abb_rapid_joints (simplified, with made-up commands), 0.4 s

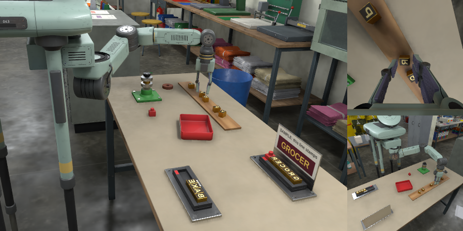R joints -62 106 90 84 74 92 -81, 766 180 53, 0 0 -100, 85 -53 0, 37. Torso joints 562. Base. Camera 88 -1181 612, 33 84 -42, 94 -34 5
MoveAbsJ [-61.7,105.9,90.0,84.1,74.0,91.5,-80.8], v10, fine, tool0;
g_MoveTo 36.8;
Set_torso [562.1];
Set_base [0.0,0.0,0.0];

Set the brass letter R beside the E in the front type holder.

MoveAbsJ [-61.9,105.3,90.5,84.7,74.6,90.8,-81.1], v30, fine, tool0;
Set_base [0.0,0.1,0.0];
